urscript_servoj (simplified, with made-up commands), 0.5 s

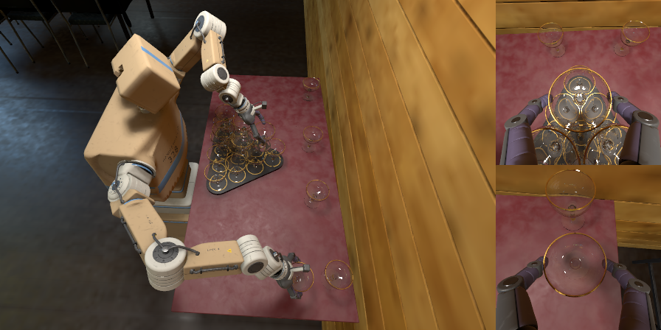R joints 123 51 -129 78 -47 5 -150, 590 -463 99, 53 0 -85, 0 -100 0, 84, tips 0 -56 146, 0 45 147. L joints 145 3 -109 107 -68 10 -77, 456 76 219, 53 1 -85, 0 -100 0, 86, tips 0 54 146, 0 -49 147. Torso joints 306. Base. Camera 425 -617 1009, -3 55 -84, 100 5 0
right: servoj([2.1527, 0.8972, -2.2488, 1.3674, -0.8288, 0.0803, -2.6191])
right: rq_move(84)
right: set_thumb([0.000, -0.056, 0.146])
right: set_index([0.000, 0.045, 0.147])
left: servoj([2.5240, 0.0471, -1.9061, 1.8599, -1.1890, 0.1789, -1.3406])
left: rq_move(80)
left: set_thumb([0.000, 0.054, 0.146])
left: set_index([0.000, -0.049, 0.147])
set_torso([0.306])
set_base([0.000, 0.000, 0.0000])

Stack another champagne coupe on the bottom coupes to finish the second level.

right: servoj([2.1539, 0.8973, -2.2485, 1.3680, -0.8296, 0.0801, -2.6187])
right: rq_move(115)
right: set_thumb([0.000, -0.042, 0.146])
right: set_index([0.000, 0.023, 0.144])
left: servoj([2.5328, 0.0645, -1.8978, 1.8670, -1.1870, 0.1856, -1.3513])
left: rq_move(35)
left: set_thumb([0.000, 0.064, 0.146])
left: set_index([0.000, -0.062, 0.147])
set_base([0.000, 0.000, -0.0002])
